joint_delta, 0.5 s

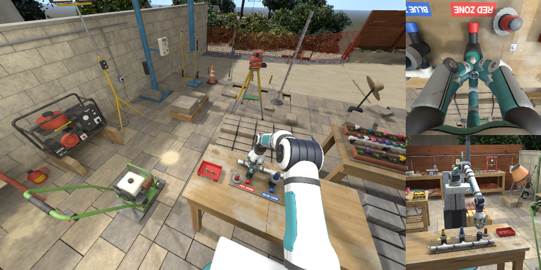R joints -12 61 72 0 46 -24, 697 135 129, 0 0 -100, 81 58 0, 12, tips 0 -14 146, 14 -4 146, 9 11 146, -8 11 146, -12 -4 146. Torso joints 893. Base. Camera 21 221 981, 67 28 -69, 39 -92 0

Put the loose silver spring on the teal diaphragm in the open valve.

R501527487501485498488t500513492i480506487m487484488r513486488l518507488 B500500500
